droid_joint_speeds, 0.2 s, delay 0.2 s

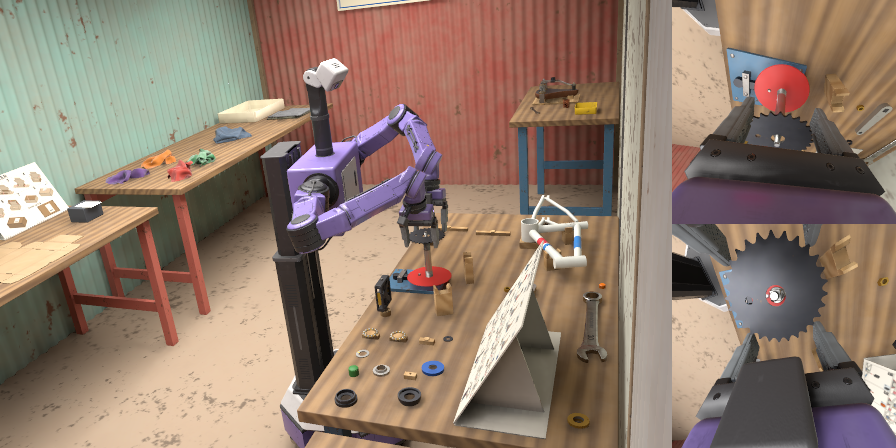R joints 81 83 113 122 -38 -114 -5, 412 -302 169, 3 20 -98, 99 -12 1, 79. L joints 124 -13 66 73 -21 -76 -5, 424 -190 171, -2 -20 -98, 99 -11 0, 79. Torso joints 684. Base. Camera 710 -2055 933, -28 89 -35, 96 25 -13

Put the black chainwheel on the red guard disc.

[-0.15, 0.06, -0.14, 0.05, -0.32, 0.33, -0.22, 0.17, -0.12, -0.05, -0.12, 0.05, -0.14, 0.23, -0.06, 0.17, 0.000, 0.000, 0.000, 0.00]
